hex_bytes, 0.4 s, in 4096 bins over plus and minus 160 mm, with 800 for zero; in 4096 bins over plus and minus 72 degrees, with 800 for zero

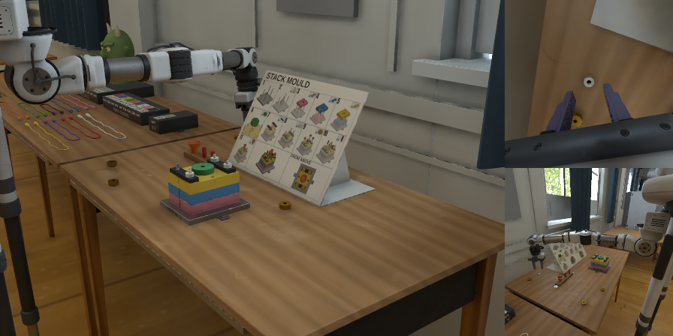R -11 499 1813, 8 100 -3, -42 1 -91, 44. Base. Camera 564, -1 33 94, 100 2 0

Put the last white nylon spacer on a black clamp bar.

7E5802A218008008009A0800800800
